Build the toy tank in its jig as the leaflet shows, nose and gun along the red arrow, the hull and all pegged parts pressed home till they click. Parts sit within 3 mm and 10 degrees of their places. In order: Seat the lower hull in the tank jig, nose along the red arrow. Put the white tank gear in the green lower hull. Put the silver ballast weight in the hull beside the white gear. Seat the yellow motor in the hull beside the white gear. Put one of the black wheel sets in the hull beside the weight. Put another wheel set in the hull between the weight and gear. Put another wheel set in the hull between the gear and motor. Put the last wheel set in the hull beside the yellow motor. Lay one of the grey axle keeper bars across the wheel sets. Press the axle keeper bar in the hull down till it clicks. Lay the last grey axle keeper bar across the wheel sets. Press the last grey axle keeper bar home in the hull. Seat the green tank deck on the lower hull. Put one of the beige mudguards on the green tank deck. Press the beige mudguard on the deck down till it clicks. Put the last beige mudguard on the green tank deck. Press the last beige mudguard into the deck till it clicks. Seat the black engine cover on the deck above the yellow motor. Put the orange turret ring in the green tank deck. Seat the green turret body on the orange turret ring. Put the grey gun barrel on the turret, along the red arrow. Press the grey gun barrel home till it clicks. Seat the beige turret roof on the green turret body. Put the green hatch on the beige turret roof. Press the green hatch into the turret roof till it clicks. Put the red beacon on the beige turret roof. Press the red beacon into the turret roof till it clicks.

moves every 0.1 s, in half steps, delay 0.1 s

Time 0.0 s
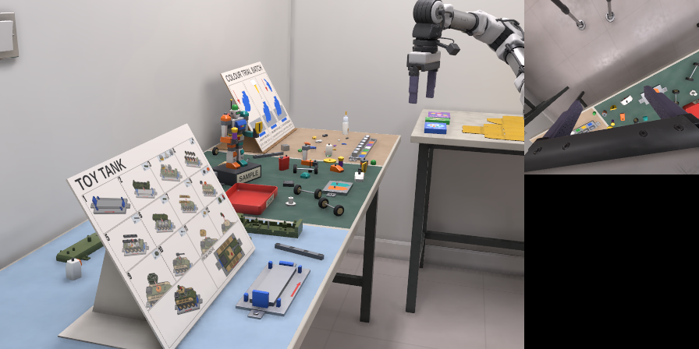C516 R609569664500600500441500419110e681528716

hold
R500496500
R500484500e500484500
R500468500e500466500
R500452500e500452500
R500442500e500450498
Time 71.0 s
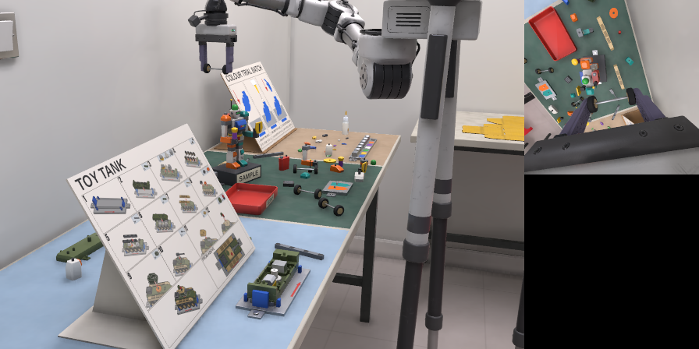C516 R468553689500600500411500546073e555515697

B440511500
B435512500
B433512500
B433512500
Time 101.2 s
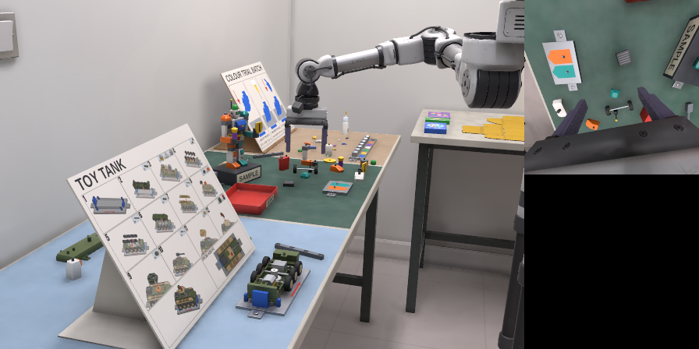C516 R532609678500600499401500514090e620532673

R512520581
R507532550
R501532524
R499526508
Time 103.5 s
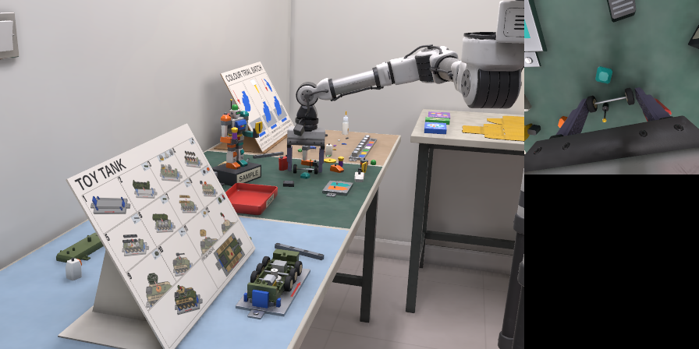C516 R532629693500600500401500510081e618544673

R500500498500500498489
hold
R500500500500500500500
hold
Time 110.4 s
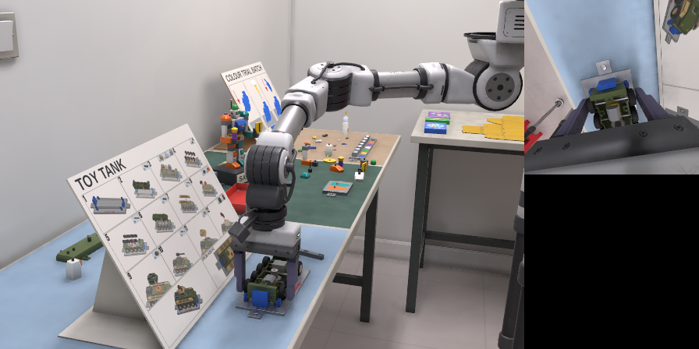C516 R502627492500600500405500531081e534546574

R500450502500498500500
R503426504500496500500
R506422515500488500460
R511436533500476500460
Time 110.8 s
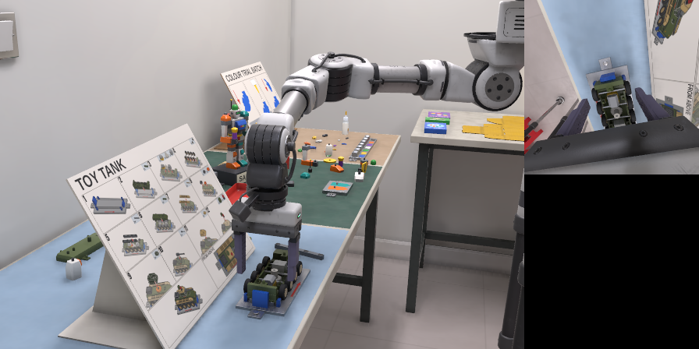C516 R502616492499600500404499530074e534541575

R520464556500460500463
R527484577500444500500
R531498593500432500500
R534502598500428500500
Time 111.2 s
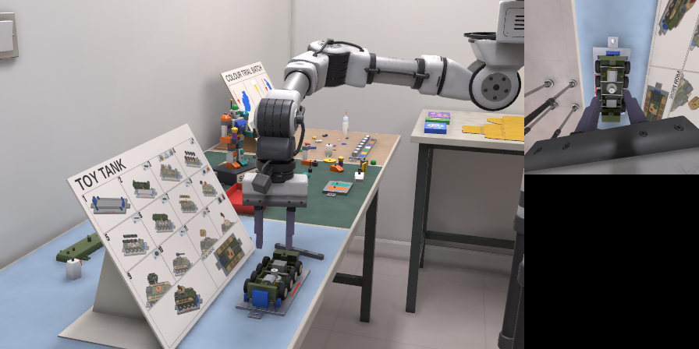C516 R506609504499600500400499499041e534535587

R534502600502428498500
R534502600502428498500
R534502600502428500500
R534502598500428500500
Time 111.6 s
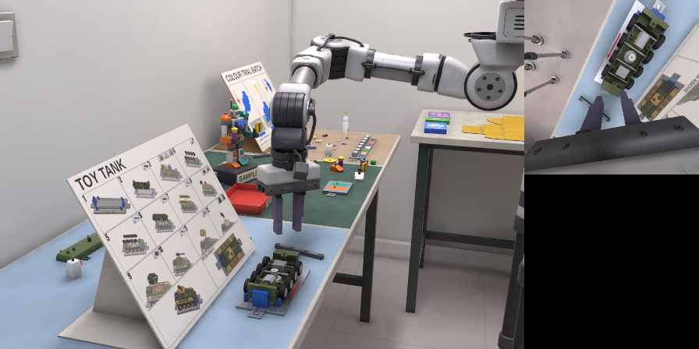C516 R513609524500600500413500451030e538534608

R531504589502436500500
R525512573502446500500
R517524550502462500500
R510534529500478498500
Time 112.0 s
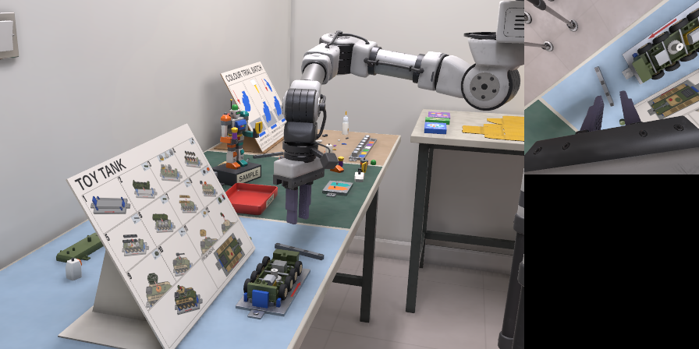C516 R519611541499600500440499420030e545533625

R506532513500490498500
R503524506
R500514502
hold
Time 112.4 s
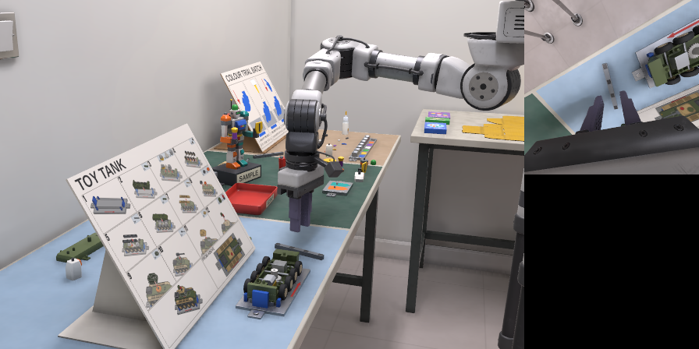C516 R520616543500600500446500416030e546536628

hold
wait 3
R500512500
R500526502
R499544504
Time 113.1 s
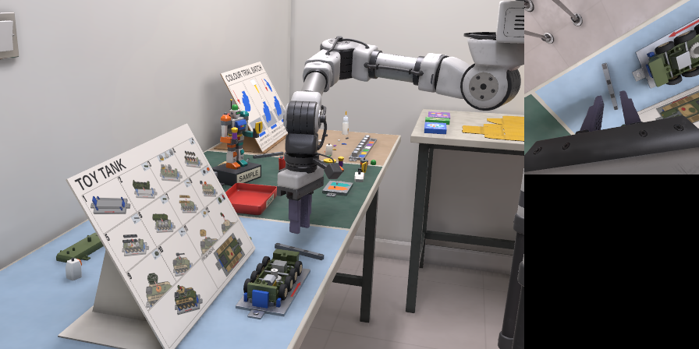C516 R520617543500600500446500416030e546537628

R499554504
R499550504
R500536502
R500518500
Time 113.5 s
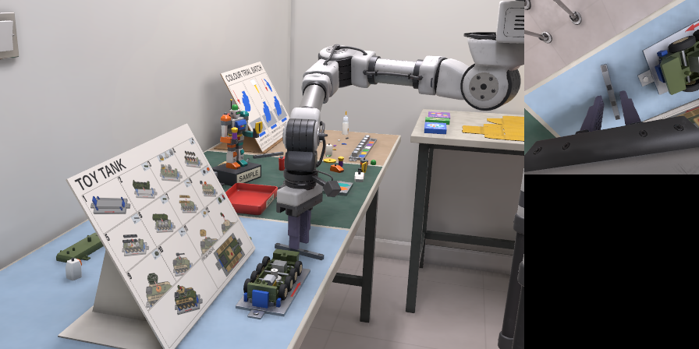C516 R520627544500600500446500416030e545542628

hold
hold
R498500500500498500479
hold
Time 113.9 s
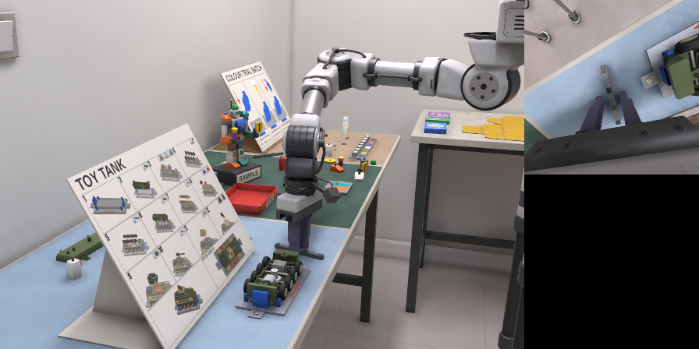C516 R520629544500600500446500416030e545543627

hold
hold
hold
hold
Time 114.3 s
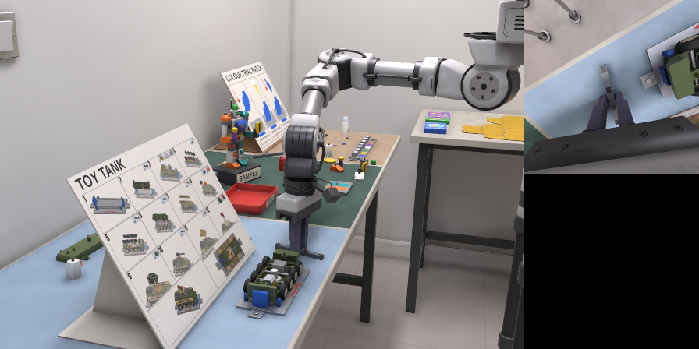C516 R520629544500600500447500415011e545543627

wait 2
R500484500500500500497e503496506
R502466500500502500507e503486504
R502436498e505470505
R499418494500504500500
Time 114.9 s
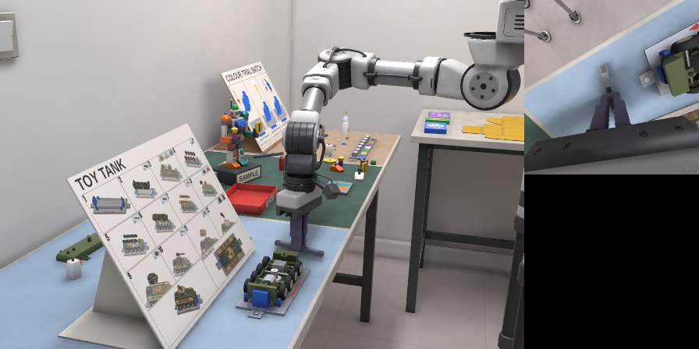C516 R520626544500600500446500416010e545542628

R497416482500514500500
R494428469500530500500
R488456447500548500500
R484480430500562500500
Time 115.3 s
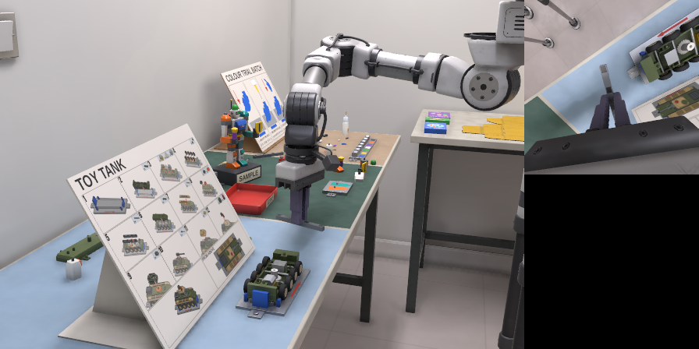C516 R519610541500600500438500422011e545534626

R482494418500572500500
R482498414500578500500
R481498412500578500500
R482500414498578500500
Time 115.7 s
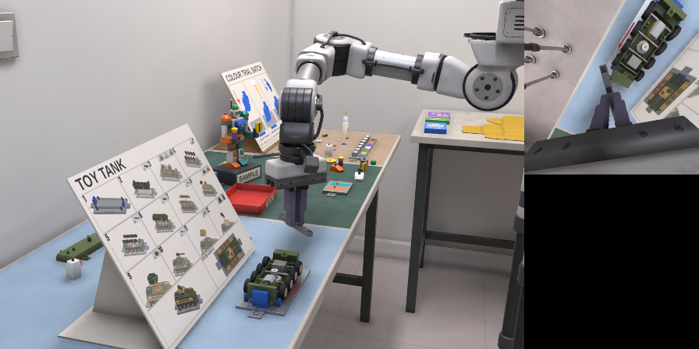C516 R516608526500600501409500458011e539533612

R482502416498576500500
R483504422498572500500
R487516435500558500500
R490530455500542500500
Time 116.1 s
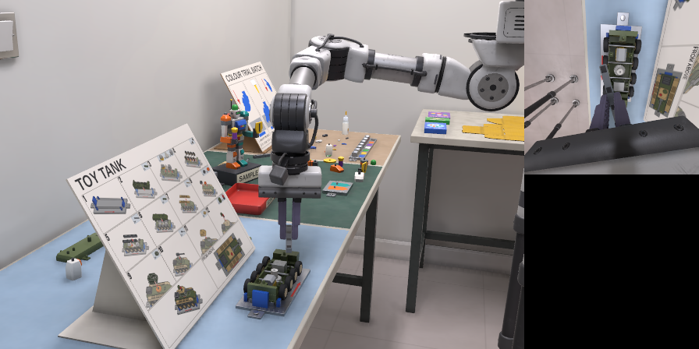C516 R512608509500600500400500509011e535533596

R492538475500526500500
R496536488
R499528496500504502500
R500516498
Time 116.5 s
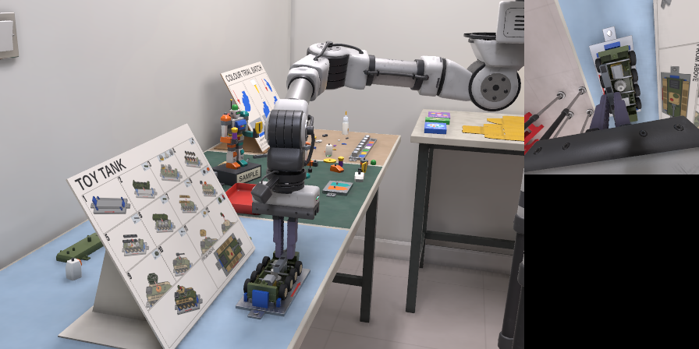C516 R511615503501600500405500530011e534537588

R500508500
hold
hold
hold
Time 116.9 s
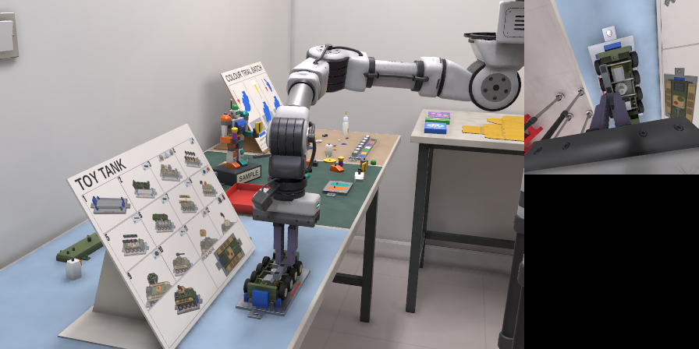C516 R511617503500600500405500530011e534538588

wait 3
R500508500
R500516500500500498500
R500518502
R500514500
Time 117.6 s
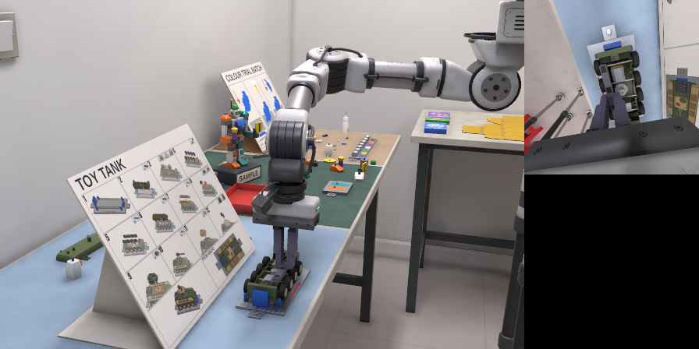C516 R511619503500600500405500530011e534539588

R500510500
R500508500
R500506500
R500504500
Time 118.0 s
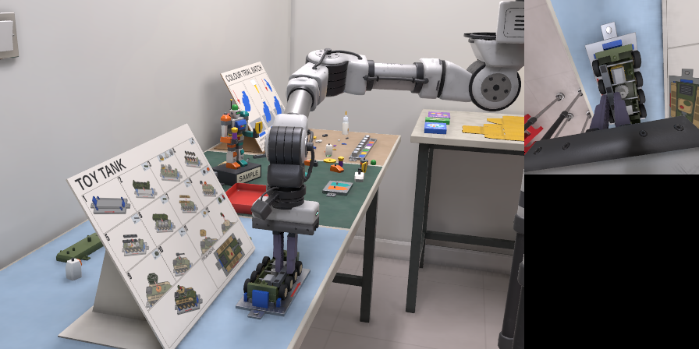C516 R511621503501600500405500530011e534540588

R500506500
hold
hold
R500506500500500500510
R500506500500500500506
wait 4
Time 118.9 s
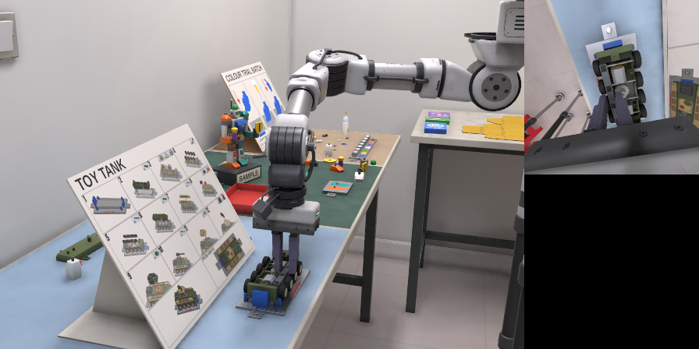C516 R511621503500600500405500530016e534540588

R498500500
R500494500
R506488497
R515490494
R517498494
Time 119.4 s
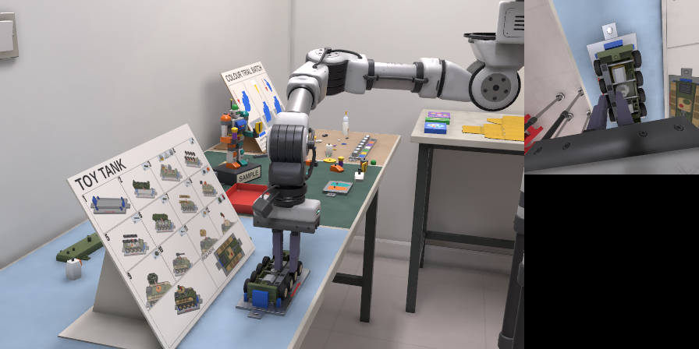C516 R512620502500600500405500530017e534540588

R513508494
R508516497
R504520499
R500522500
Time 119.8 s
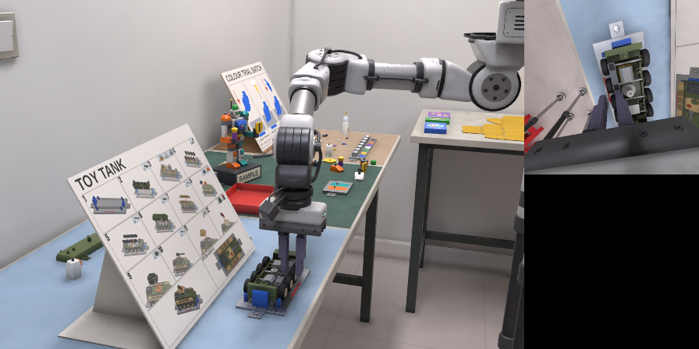C516 R514621502500600500405500530017e534540587

R500530500500500500500
R500534500
hold
R500526500
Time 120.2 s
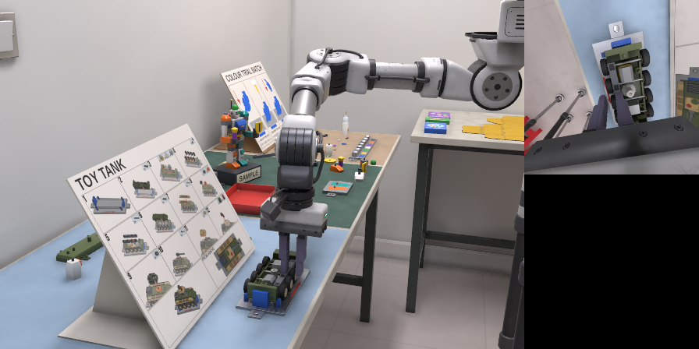C516 R514621502499600500405499531017e534540587

R500512500
R500506500
hold
hold
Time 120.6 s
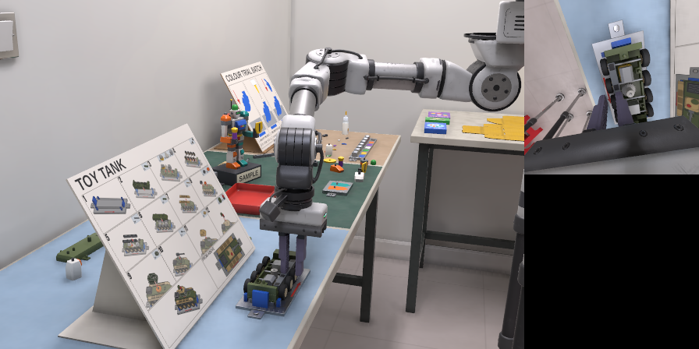C516 R514621502500600501405499531017e534540587

R500490500
R500470502
R504446512
R508434529500500500514
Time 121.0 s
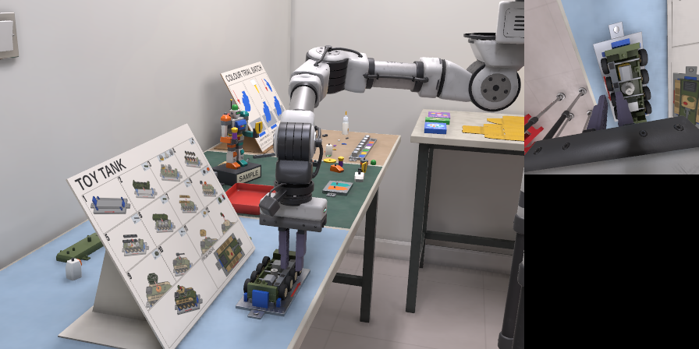C516 R514617502500600500405500530017e534539588

R513446561500500500500
R519468588
R527490615
R531498629
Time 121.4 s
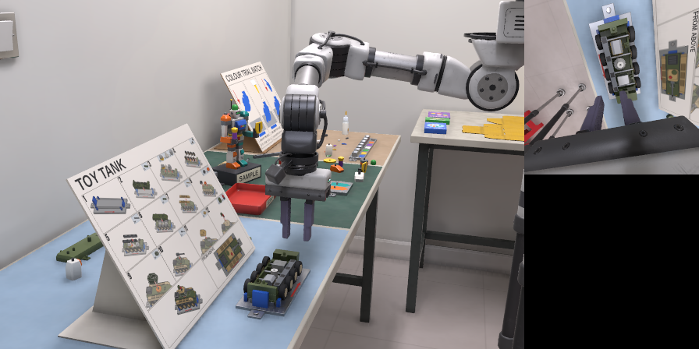C516 R517608515500600500405500531031e536532599

R532502637e546494627
R532502639
R532502639
R532502639
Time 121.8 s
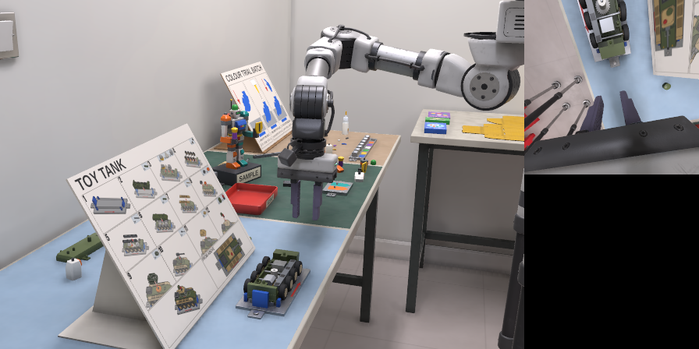C516 R523608542500600499405500530031e545529625

R532502639502500500500
R532502639
R532502639
R532502639
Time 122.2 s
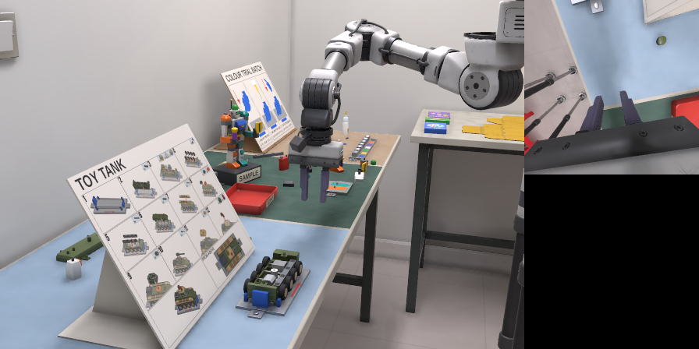C516 R530608569500600500405500531031e563527647

R532502639
R532502639
R532502639
R532500639
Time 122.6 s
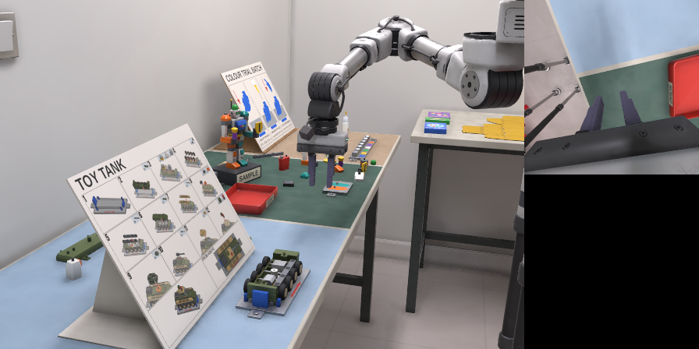C516 R536608597500600499405500531031e588525664

R534500637
R534500637
R532502637
R532502639
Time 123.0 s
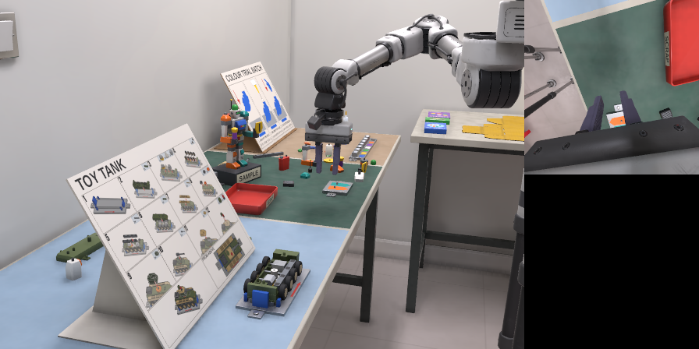C516 R542609624500600500405500531031e613524671

R534500637
R534500637
R532500637
R532500637
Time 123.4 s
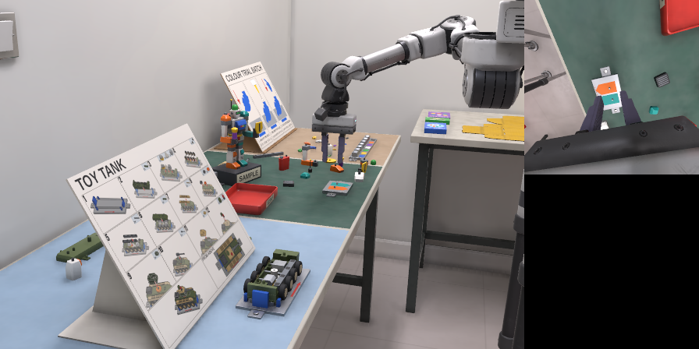C516 R548609651500600499405500531031e632525671

R534500637
R534500637
R532500637
R532500637
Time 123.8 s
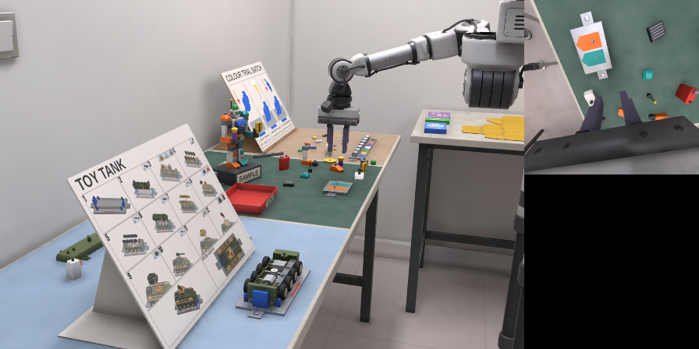C516 R555609679500600499405500531031e642527670

R532500637
R534500637
R531500633
R530500627
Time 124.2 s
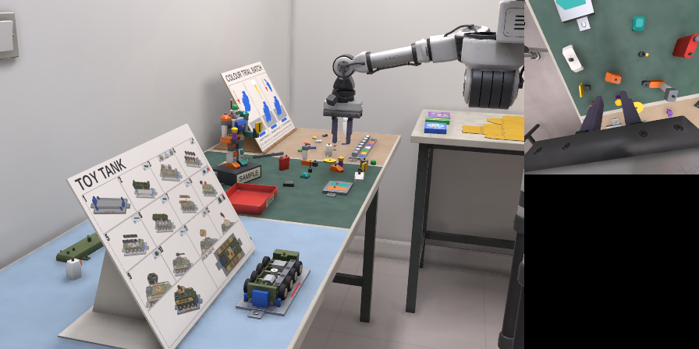C516 R561609706500600499405500531031e643531671

R524500612
R519502592
R514500569
R509500549
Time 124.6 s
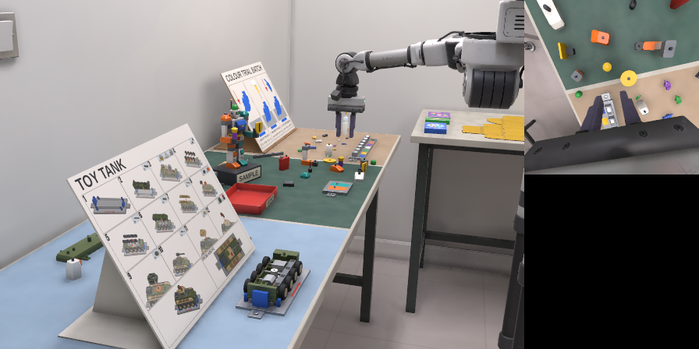C516 R566609727500600499405500531031e637535672

R504500530
R503500518
hold
hold
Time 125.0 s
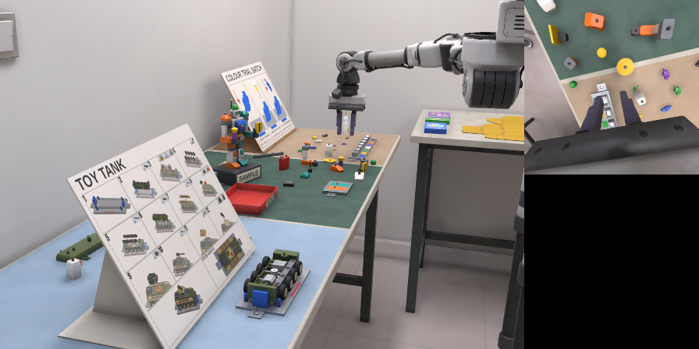C516 R567609733500600500405500531031e633537673

R498500500
hold
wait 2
B503501500
B512502500
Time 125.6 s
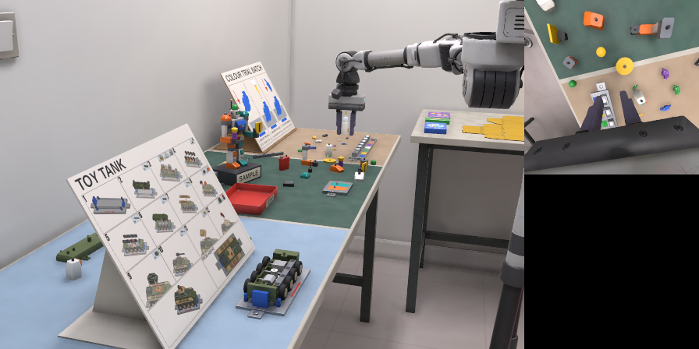C516 R567609733500600500405500531031e633537673

B525505500
B539508500
R496504501500500500500 B551511500
B559513500
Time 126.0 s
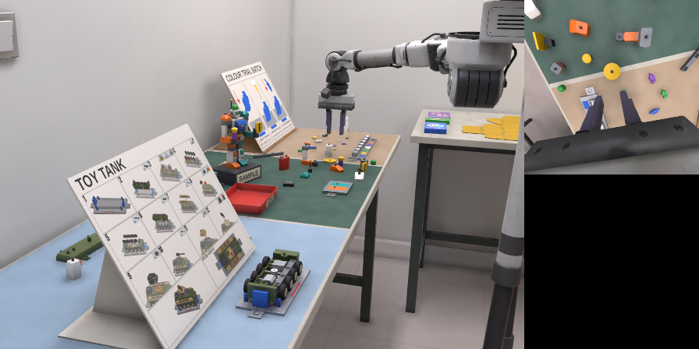C516 R556609735500600500405500531031e625537674

B565514500
B567515500
B567514500
B562514500
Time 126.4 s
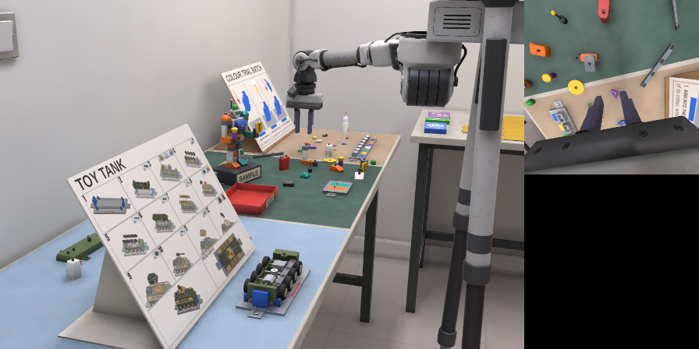C516 R530609739500600500405500531031e600537678

B556512499
B546510499
B535507500
B521505500
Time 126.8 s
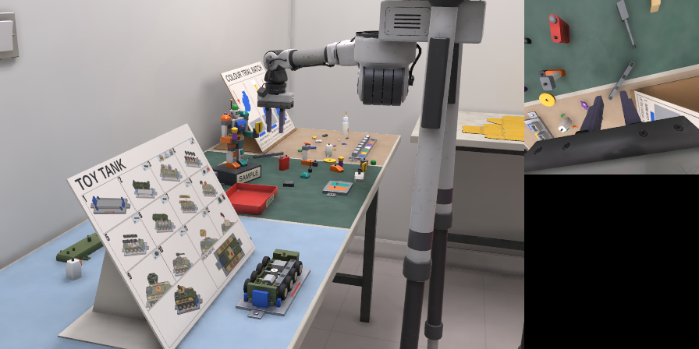C516 R510609742500600500405500531031e576537681

hold
hold
hold
hold
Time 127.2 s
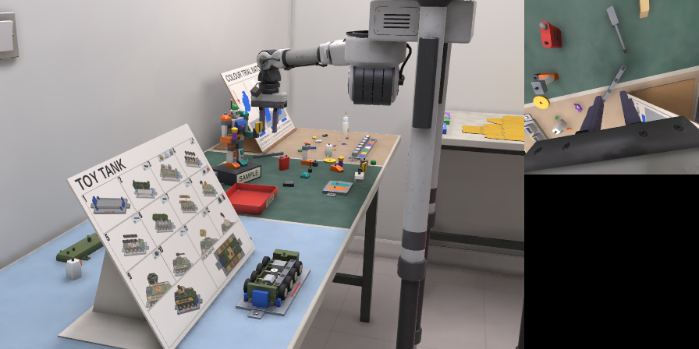C516 R505609742500600500405500531031e571537682

hold
hold
hold
hold
R500500500500514500500
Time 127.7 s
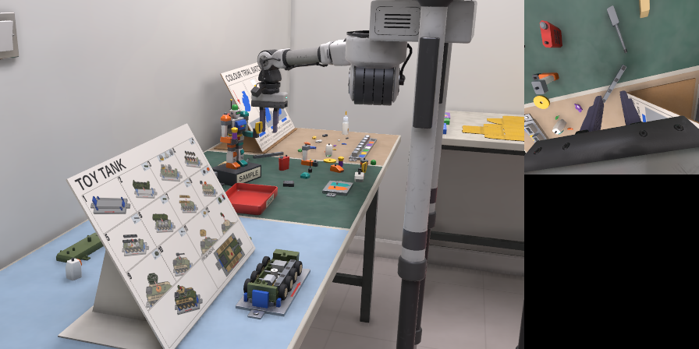C516 R505609742500600500405500531031e571537682

R500500500500532500500
R502500500500558500500
R502500500500576500500
R502506500498582500500
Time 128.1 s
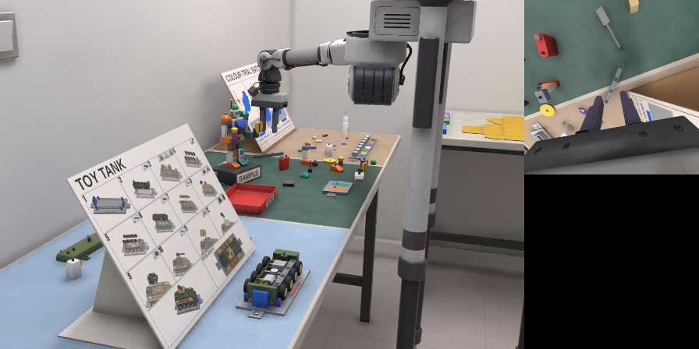C516 R505609742500600500413500549031e571536682

R500514500498572500500
R500528498500550500500
R500536498500528500500
R502532500500512500500
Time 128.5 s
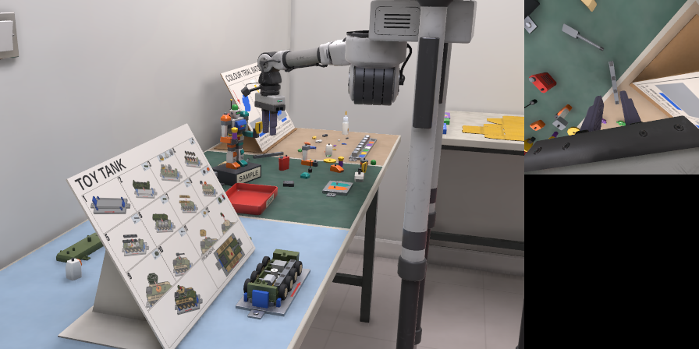C516 R505612742500600500446500584031e571537682

R500520502
hold
R500504500
hold
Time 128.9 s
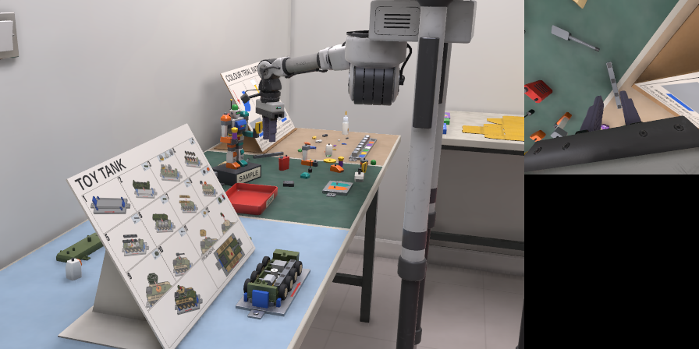C516 R505616742500600500451500587031e571539682

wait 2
R500512502
R499524504
R497544507
R497554510
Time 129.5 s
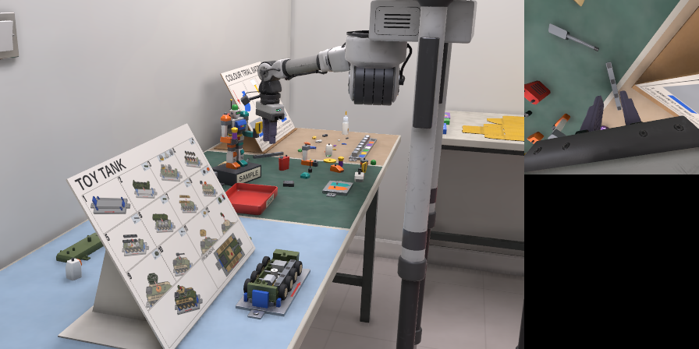C516 R505619742500600500450500587031e570541682

R499552508
R499536504
R500518500
R500506500
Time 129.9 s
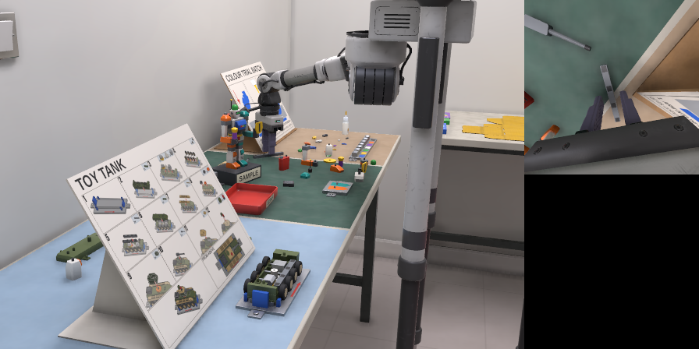C516 R505628744500600500450500587031e567546682

hold
R500500500500500500479
hold
hold
hold
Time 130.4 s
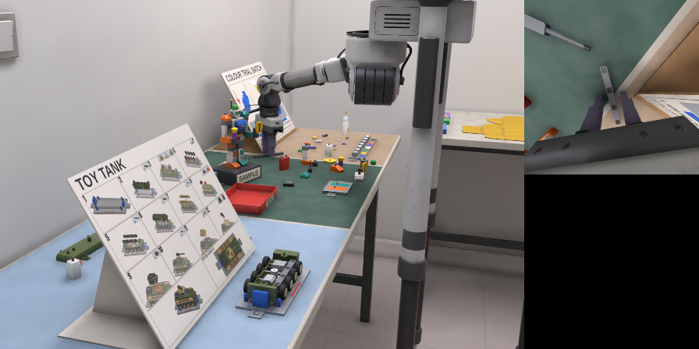C516 R505629744500600500450500587029e567547682

hold
hold
R500500502500500500497
hold
R500500500
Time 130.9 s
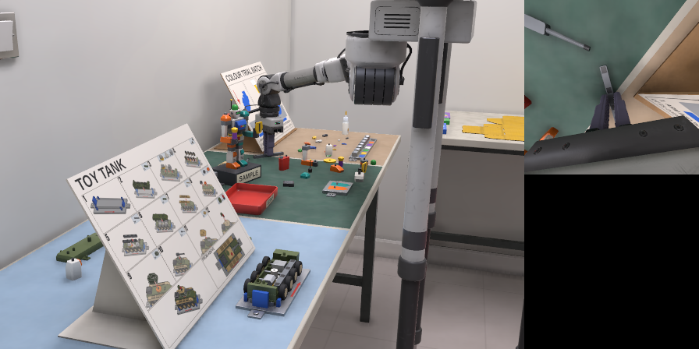C516 R505629744500600500450500587011e567547682

hold
hold
hold
R500484500
R500462500
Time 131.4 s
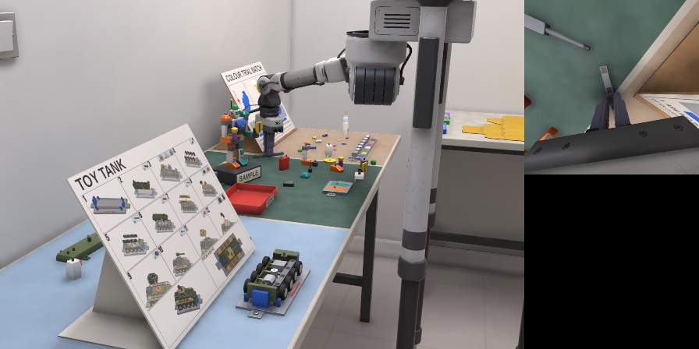C516 R505629744500600500450500587010e567547682

R497428496
R494402489
R484384470500498500500
R474384447500494500500
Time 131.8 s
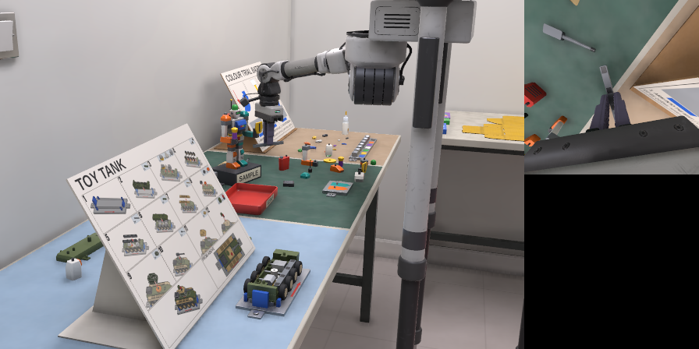C516 R504617743500600500450500587010e569540682

R461394423500492500500
R452404408500490500500
R449412400498490500500
R449414398498490500500
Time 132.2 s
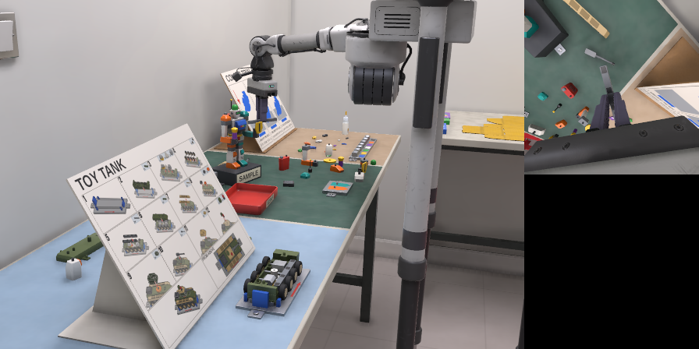C516 R498595730500600501446499584010e573526680

R449414398498490500500
R447414399498490500500e490458487
R449414398498490500500e485472492
R449416396498490500500e478490499
